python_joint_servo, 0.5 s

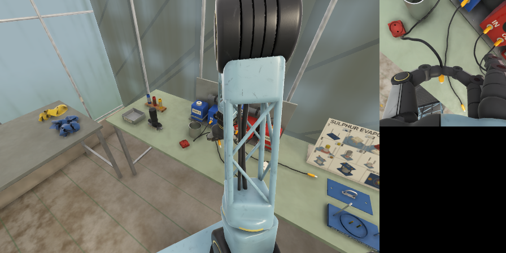R joints 6 19 -23 131 43 12 36, 574 -253 1022, 35 -16 -92, -25 -96 7, 0, tips 0 -13 157, 30 102 173, 0 5 160, -30 99 174. Torso joints 544. Base. Head -23 41. Camera 17 170 1704, 70 -30 -65, -39 -92 0
arm.servo_j([0.101, 0.325, -0.409, 2.291, 0.758, 0.209, 0.631])
arm.gripper.move(0.000)
arm.move_thumb(0.000, -0.013, 0.157)
arm.move_index(0.030, 0.102, 0.173)
arm.move_middle(0.000, 0.005, 0.160)
arm.move_ring(-0.030, 0.099, 0.174)
torso.move(0.544)
base.move(0.000, 0.000, 0.000)
head.move(-0.403, 0.714)

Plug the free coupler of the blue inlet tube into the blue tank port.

arm.servo_j([0.037, 0.425, -0.246, 2.182, 1.088, -0.323, 0.893])
arm.move_thumb(0.000, -0.002, 0.151)
arm.move_index(0.030, 0.103, 0.173)
arm.move_middle(0.000, -0.014, 0.147)
arm.move_ring(-0.030, 0.103, 0.172)
